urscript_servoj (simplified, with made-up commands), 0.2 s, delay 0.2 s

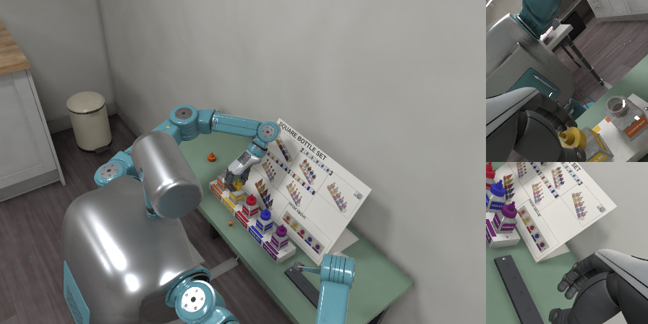R joints 125 88 -86 125 96 -76 17, 439 -341 153, 0 0 -100, 92 39 -1, 25, tips 15 27 124, 24 67 125, 6 66 125. L joints 115 20 -94 73 132 -114 -119, 476 128 106, 0 -1 -100, 100 1 0, 26, tips 15 -25 124, 24 -65 126, 7 -66 125. Torso joints 198. Base. Camera -148 -657 1092, 47 58 -66, 81 -59 6
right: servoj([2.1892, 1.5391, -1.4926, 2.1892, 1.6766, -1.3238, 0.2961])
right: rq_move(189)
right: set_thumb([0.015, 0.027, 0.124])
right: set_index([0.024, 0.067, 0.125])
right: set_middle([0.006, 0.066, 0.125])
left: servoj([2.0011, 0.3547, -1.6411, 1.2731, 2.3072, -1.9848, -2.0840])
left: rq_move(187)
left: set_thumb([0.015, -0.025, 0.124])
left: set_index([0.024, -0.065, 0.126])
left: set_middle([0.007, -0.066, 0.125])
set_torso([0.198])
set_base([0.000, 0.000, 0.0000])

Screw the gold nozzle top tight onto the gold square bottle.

right: servoj([2.1882, 1.5385, -1.4936, 2.1906, 1.6749, -1.3227, 0.2979])
right: rq_move(188)
right: set_thumb([0.015, 0.027, 0.125])
right: set_middle([0.006, 0.067, 0.125])
left: servoj([2.0371, 0.4151, -1.7014, 1.3135, 2.3837, -1.8516, -1.9267])
left: rq_move(172)
left: set_thumb([0.016, -0.022, 0.124])
left: set_index([0.024, -0.069, 0.126])
left: set_middle([0.007, -0.068, 0.126])
set_base([0.000, 0.000, 0.0001])
